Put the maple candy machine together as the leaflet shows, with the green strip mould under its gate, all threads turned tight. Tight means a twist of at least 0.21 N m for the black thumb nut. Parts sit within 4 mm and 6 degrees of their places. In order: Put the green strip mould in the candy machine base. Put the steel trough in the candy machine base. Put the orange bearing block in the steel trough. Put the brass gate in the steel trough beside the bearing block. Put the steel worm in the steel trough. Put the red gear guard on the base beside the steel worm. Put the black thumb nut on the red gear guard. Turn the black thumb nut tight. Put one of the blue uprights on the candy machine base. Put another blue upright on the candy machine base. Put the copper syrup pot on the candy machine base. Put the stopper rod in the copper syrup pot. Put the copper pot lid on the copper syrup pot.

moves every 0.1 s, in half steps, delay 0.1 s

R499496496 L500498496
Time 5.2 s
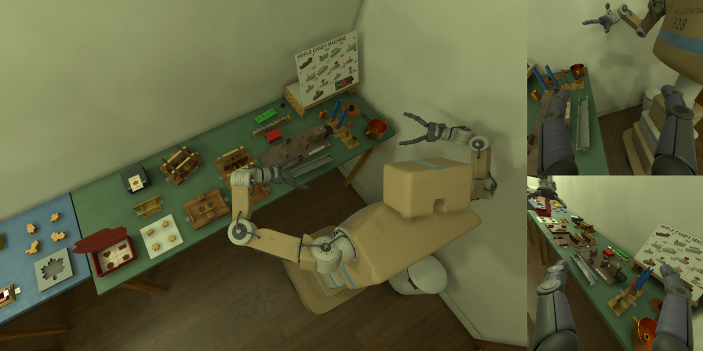C564 R668744432405515529525475594126t500426646i500574647e740756362 L545751379595522520521501402126t500575646i500426647e486731306

L495500498499494498500
L483502500499484496500
R501498497 L468504499498470494500
L455508500496458495500
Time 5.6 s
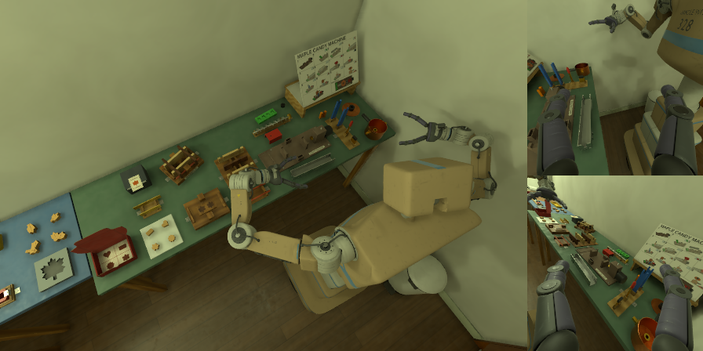C564 R668744432405515529524476594126t500426646i500574647e740756362 L542752380594521527528499404126t500575646i500426647e486733304

L446512499495446498500
R499496496 L441514501496440500500
L438518500497438503500
L440520499496438508500
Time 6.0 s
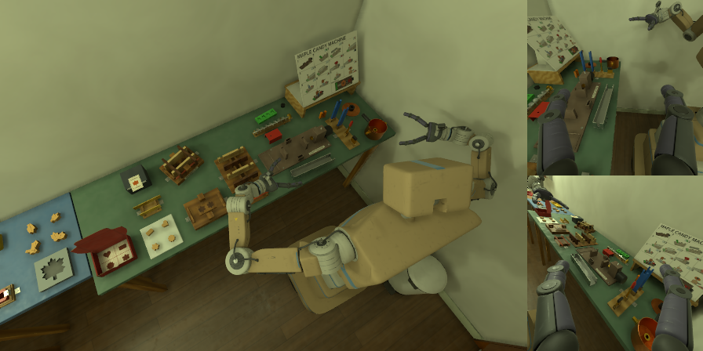C564 R668743432405515529524475594126t500426646i500574647e740756362 L530755381577521560562496422126t500575646i500426647e485739284

L440522499497438510500
L442524498498440511500e504462437
L441528496497440516500e503460456
L439532497498440518500
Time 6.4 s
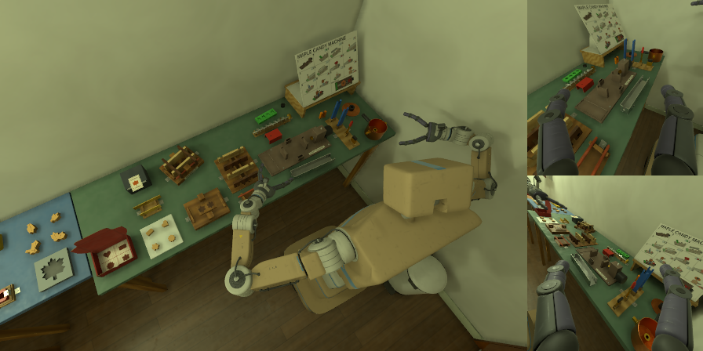C564 R668743432405515529524476594126t500426646i500574647e740756362 L517760382543528586590500456126t500575646i500426647e486734266

L439532497498442518500
L439532497496442518500
L441530496497442520500
L443530496495440521500
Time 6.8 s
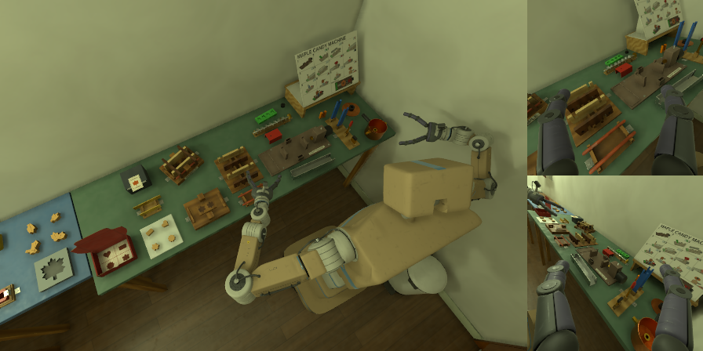C564 R668743432405515529524476594126t500426646i500574647e740756362 L503767382500533594599512496126t500575646i500426647e486732262

L451524495494442517500
L462516495490446514500
L477510496489458511500
L488506496492470507500
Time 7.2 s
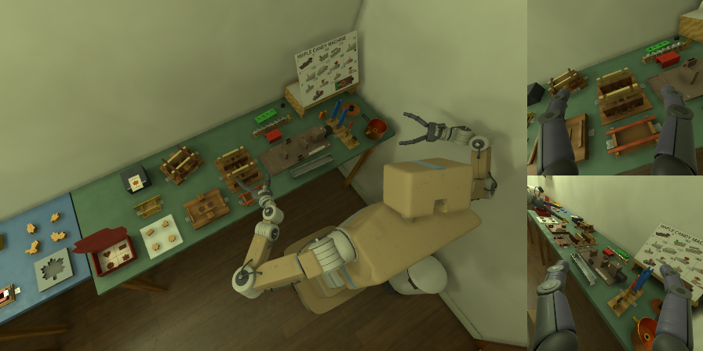C564 R668743432405515529524475594126t500426646i500574647e740756362 L492772381460535585591524533126t500574646i500426647e491749267

L493504498495484504500
L497502499497492503500
hold
hold
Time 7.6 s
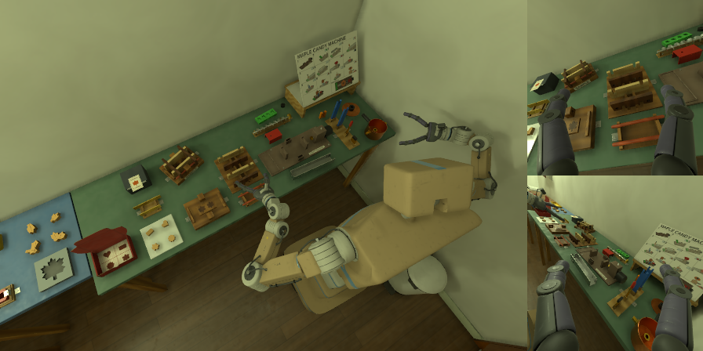C564 R668744432405515529524476594126t500426646i500574647e740756362 L491773381451537579587527541126t500575646i500426647e498763272

L497496499
B502500503
B506502511
B512504522
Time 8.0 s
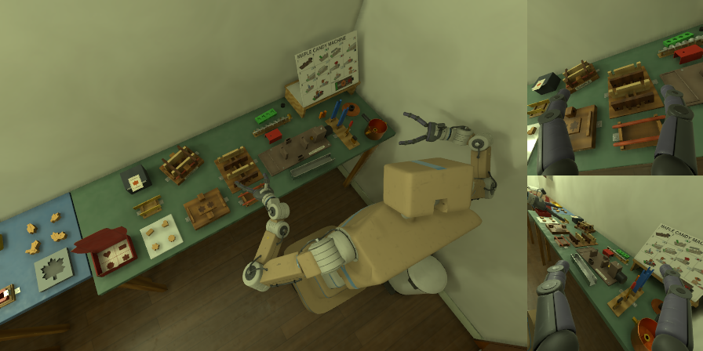C564 R667743432405515528524475594126t500426646i500574647e740756362 L490773380450537578586528542126t500575646i500426647e499763273

B518505533
B524507544
B530509554
B535510562
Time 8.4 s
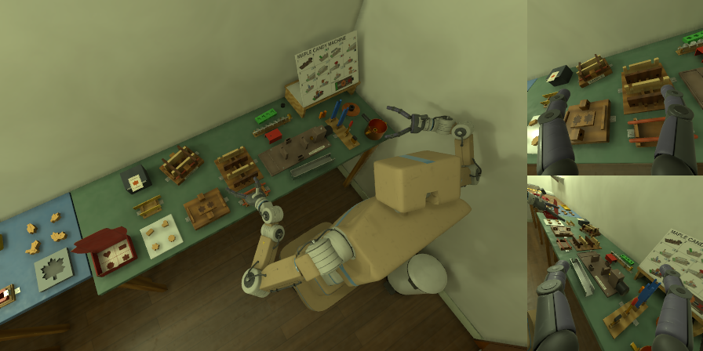C564 R648744443403515518514476596126t500426646i500574647e729756379 L478773372442537573581528551126t500575646i500426647e498763268

B539512570
B541513574
B544515580
B544515580
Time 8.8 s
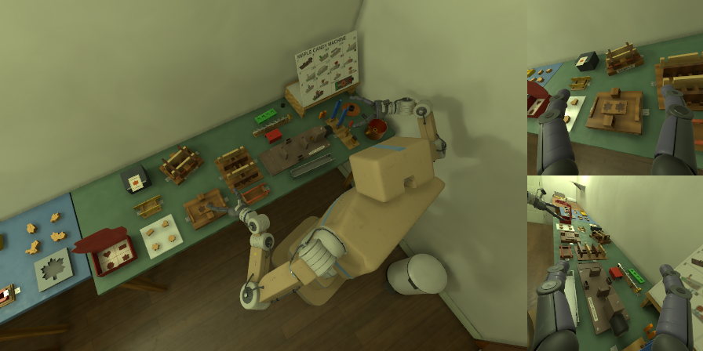C564 R614744457401515500497476597126t500426646i500574647e702756410 L459773357430537561571528565126t500575646i500426647e497763256

B545515581
B544514580
B543514579
B540513573
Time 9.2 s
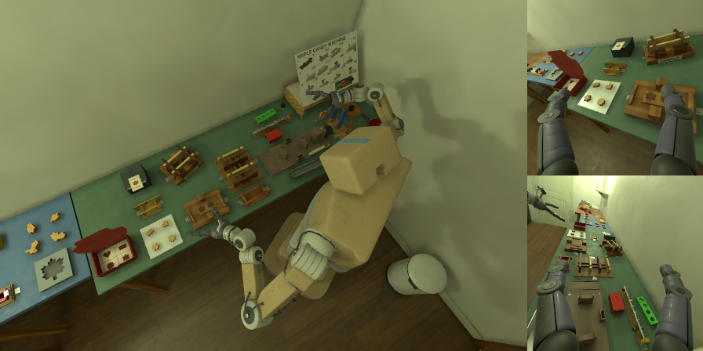C564 R559744465405515474471476593126t500426646i500574647e662756440 L435773328416537541552528581126t500575646i500426647e499763242

B537512568
B533510560
B529509553
B523507542
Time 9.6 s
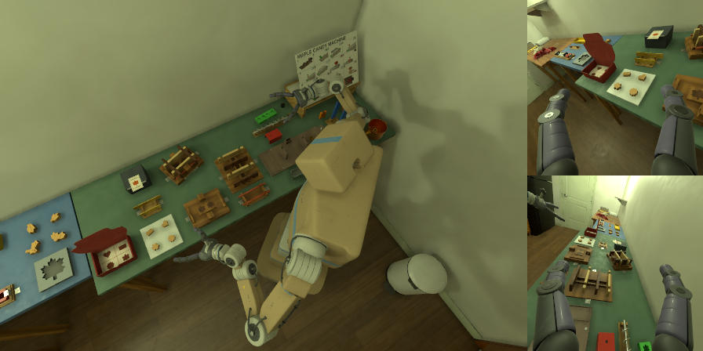C564 R519744461411515456454476585126t500426646i500574647e623756458 L424773303410537524535528589126t500575646i500426647e503763231

B518505532
B512503520
B505502509
hold
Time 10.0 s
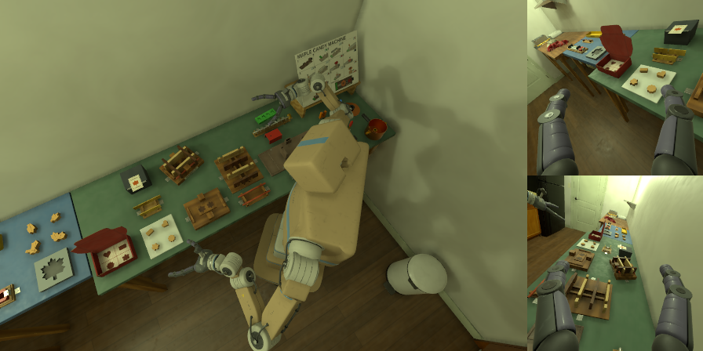C564 R502744457415515449447476581126t500426646i500574647e604756463 L421773292409537517528528592126t500575646i500426647e506763225

hold
hold
hold
hold
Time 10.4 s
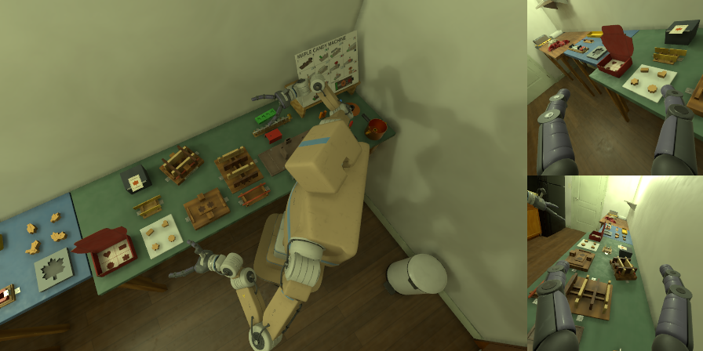C564 R503744457415515449447476581126t500426646i500574647e603756463 L421773292408537516528528592126t500575646i500426647e506763225

hold
hold
hold
R500512504506508498500t500510500i500490500
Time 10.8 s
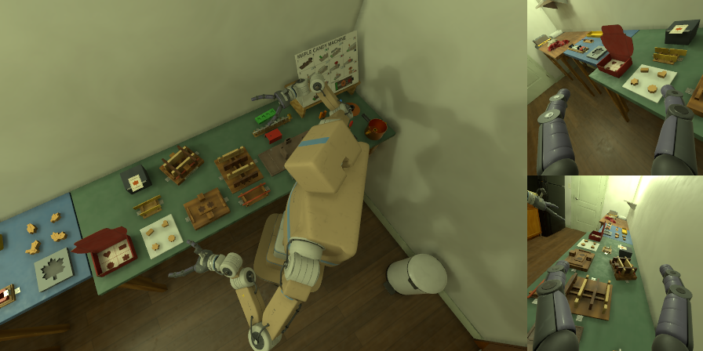C564 R503744457415515449447476581126t500426646i500574647e603756463 L421773292408537516528528592126t500575646i500426647e506764225

R496532512513516495500t500512500i500488500
R488554519522528492500t500511500i500489500
R483572528530538489500t500508499i500490499
R478580532536542489500t500506500i500489500
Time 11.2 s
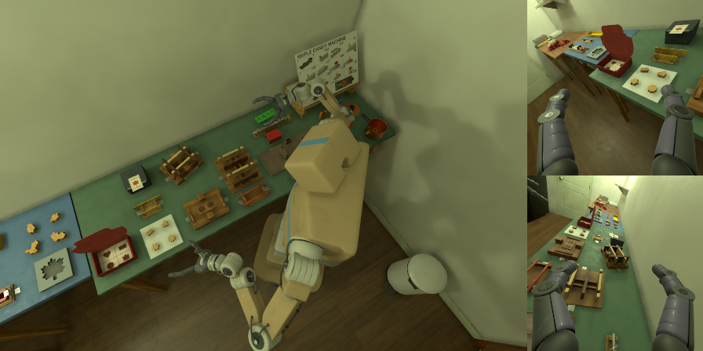C564 R500752461410524464458468585107t500438646i500561647e605759460 L421773292408537516528528592126t500575646i500426647e506763225

R473584536542546486500t500505500i500489500
R469584537543548484500t500506500i500488500
R469580537542550482500t500507500i500489500
R470576539539550479500t500508500i500496500
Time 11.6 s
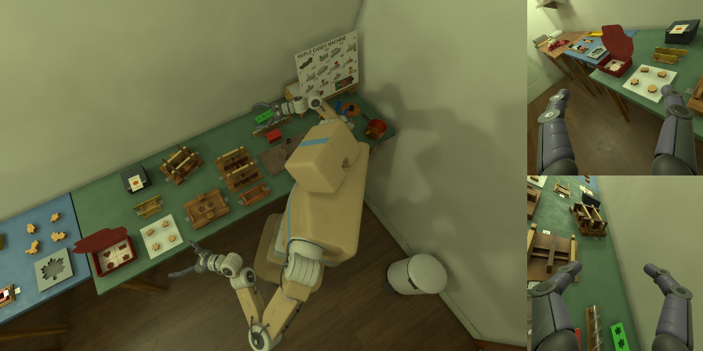C564 R494771470407538503481447582086t500446646i500548647e605766453 L421773292408537516528528592126t500575646i500426647e506764225

R473570542535548474500t500508500i500495500
R478566544529546468500t500508500
R483560547520542463500t500497500i500498500
R490552548510534458500t500505500i500485498e413526490
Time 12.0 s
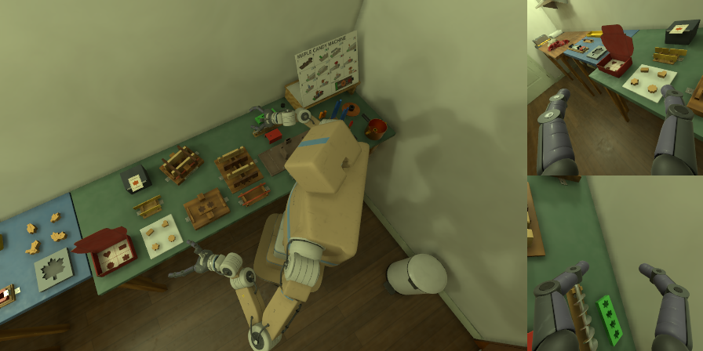C564 R489786480424550541494431572070t500455646i500542647e594779443 L421773292409537516528528592126t500575646i500426647e506764225

R498542552501526457500t500501500i500499500e396514503
R507528557495518459500t500504500e349520469
R511522553489510464500t500502500e319514440
R515524546482502462500e318490447
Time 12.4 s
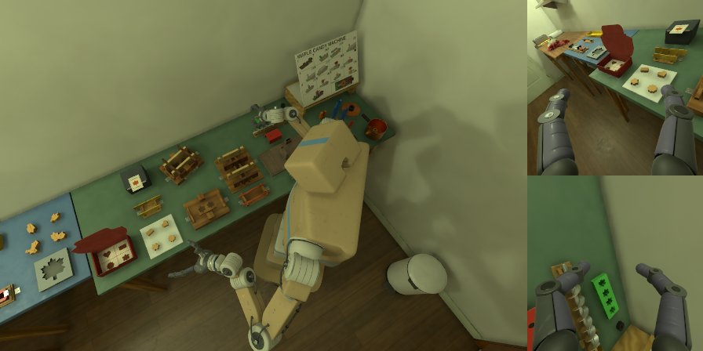C564 R490795492448568552486433573066t500456646i500539647e573783439 L421773292409537516528528592126t500575646i500426647e506763225

R522526552475494456500e345454485
R529528562467488451500e393436538
R538530567462482450500e446430584
R545530569462478455500e490422615
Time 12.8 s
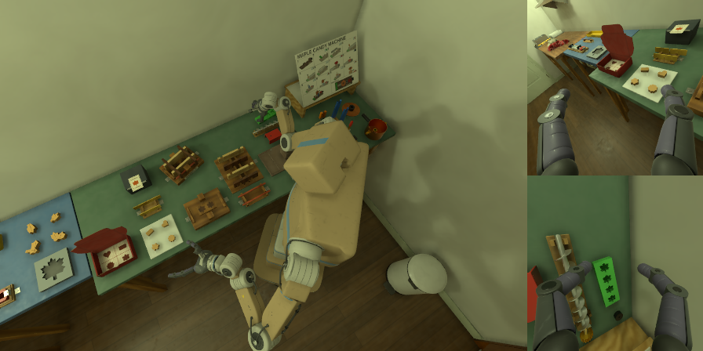C564 R494802503471590533464457583066t500458646i500541647e541776435 L421773291409537517528527592126t500575646i500426647e506763225

R545528562464478460500
R546526553465480464500
R539524537473486474500
R530516523483492483500
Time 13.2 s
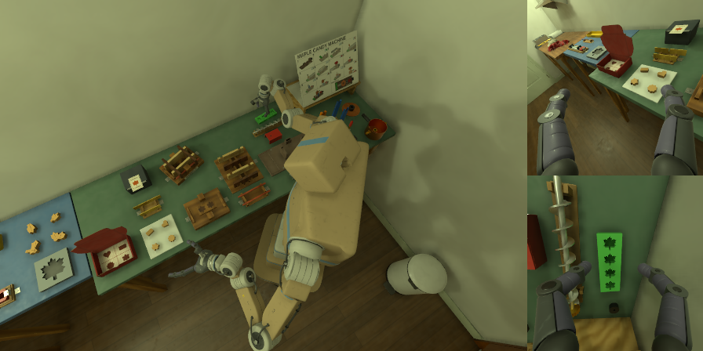C564 R504809515495600505443493582066t500458646i500541647e542759459 L421773292409537517528528592126t500575646i500426647e506763225

R514506510
hold
hold
hold
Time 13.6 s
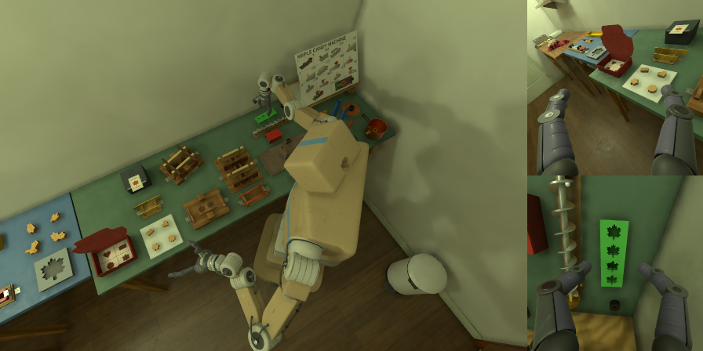C564 R507811517500600500441500581066t500458646i500541647e545751466 L421773292409537517528528592126t500575646i500426647e506763225

hold
R503496497500500500500
R502494495
R504492494
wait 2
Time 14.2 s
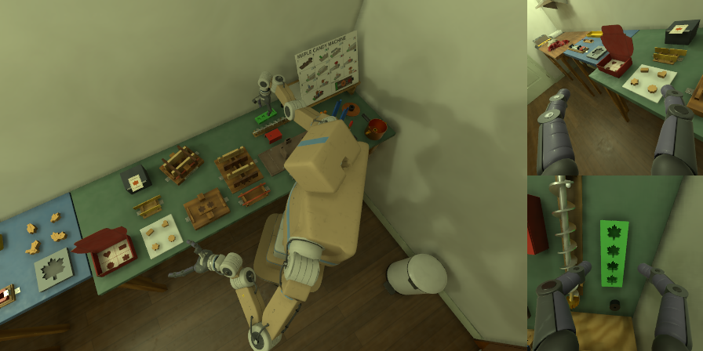C564 R507810517499600500441500581066t500458646i500541647e545751466 L421773292409537517528528592126t500575646i500426647e506763225

hold
R506516498
R509534501
R511548502
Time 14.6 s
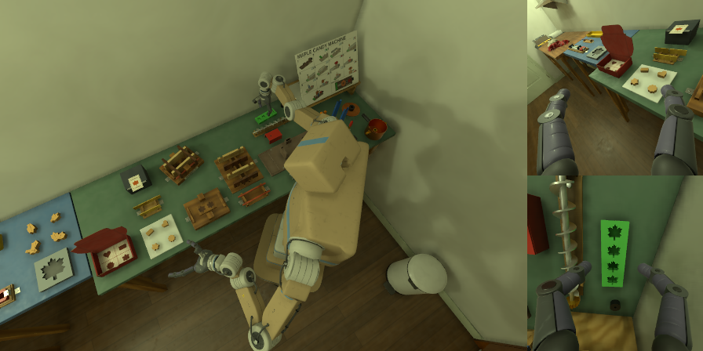C564 R507812517500600500441500581066t500458646i500541647e545752466 L421773292409537517528528592126t500575646i500426647e506763225

R511550502500502500500
R508542499
R504528499
R502514499
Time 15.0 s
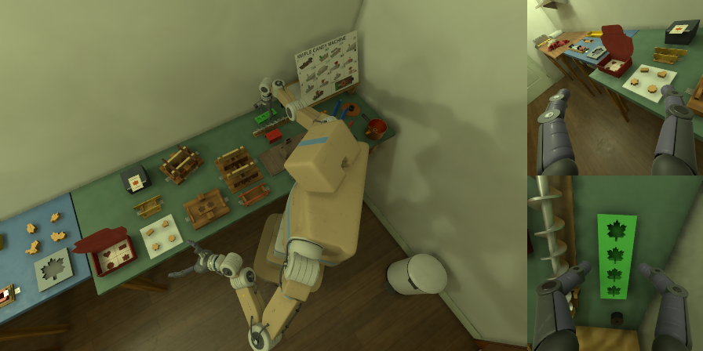C564 R509821518500600499442500581066t500458646i500541647e547752467 L421773292409537517528528592126t500575646i500426647e506763225

hold
hold
hold
R502496495t500505500i500495500
